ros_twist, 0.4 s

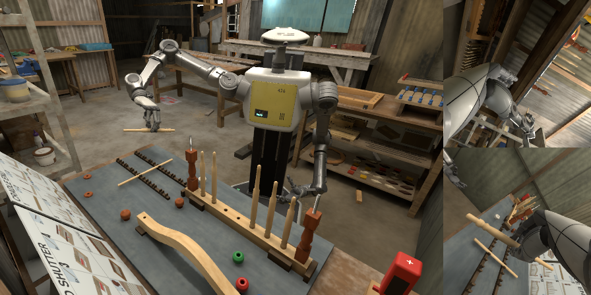R 481 -457 944, 38 15 -91, 26 93 27, 13, tips 16 36 134, 26 65 135, 7 65 135, -11 47 60. L 259 138 635, 31 -56 77, -84 22 50, 104, tips 9 10 133, 25 -112 135, 6 -113 135, -11 -113 131. Base. Camera 1268 164 1395, -82 -30 -49, -36 93 2

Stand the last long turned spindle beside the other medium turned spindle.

right_twist: {linear: {x: 0.058, y: 0.192, z: 0.051}, angular: {x: -0.17, y: -0.49, z: 0.02}}
right_gripper: {position: 0.000}
right_thumb: {thumb_x: -0.003, thumb_y: 0.000, thumb_z: 0.001}
right_index: {index_x: 0.000, index_y: 0.000, index_z: 0.000}
right_middle: {middle_x: 0.000, middle_y: 0.000, middle_z: 0.000}
right_ring: {ring_x: 0.000, ring_y: 0.000, ring_z: 0.000}
left_twist: {linear: {x: 0.000, y: 0.000, z: 0.000}, angular: {x: 0.00, y: 0.00, z: 0.00}}
left_gripper: {position: 0.104}
left_thumb: {thumb_x: 0.000, thumb_y: 0.000, thumb_z: 0.000}
left_index: {index_x: 0.000, index_y: 0.000, index_z: 0.000}
left_middle: {middle_x: 0.000, middle_y: 0.000, middle_z: 0.000}
left_ring: {ring_x: 0.000, ring_y: 0.000, ring_z: 0.000}
cmd_vel: {linear: {x: 0.000, y: 0.000}, angular: {z: 0.000}}
